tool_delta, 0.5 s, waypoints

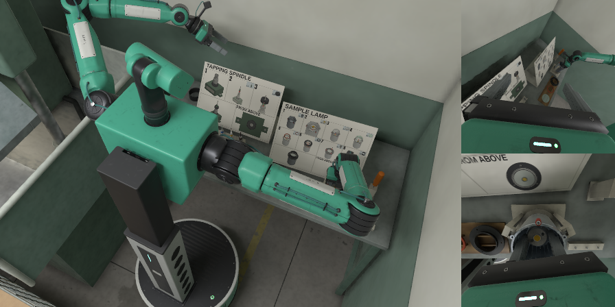R 445 1369 812, 2 100 6, 96 -1 -27, 43. L -31 936 1215, 80 58 -15, 1 -27 -96, 110. Base. Camera 2283, -1 81 59, 100 1 0

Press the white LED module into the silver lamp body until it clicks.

R501501492499495500501 L499499499 B500500500
